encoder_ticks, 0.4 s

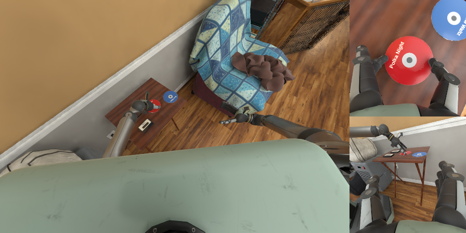R joints 20 55 -63 49 -13 82 122, 450 -367 741, 36 93 -7, 93 -37 -8, 126, tips 0 -75 145, 23 74 147, 0 74 147, -23 74 147. L joints 6 9 -17 86 -16 -53 106, 602 117 679, 54 -19 -82, -34 -94 -1, 92, tips 0 58 145, 23 -89 140, 0 -52 147, -23 -94 137. Torso joints 732. Camera 115 -8 1437, 44 -4 -90, -10 -99 0
2273,2670,1334,2601,1896,2978,3436,126,0,-75,145,23,74,147,0,74,147,-23,74,147,2121,2148,1849,3027,1861,1447,3258,92,0,58,145,23,-89,140,0,-52,147,-23,-94,137,732

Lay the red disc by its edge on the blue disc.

2272,2671,1335,2603,1895,2977,3436,126,0,-75,145,23,74,147,0,74,147,-23,74,147,2116,2142,1865,3048,1839,1430,3265,77,0,54,146,23,-92,138,0,-46,147,-23,-92,138,732
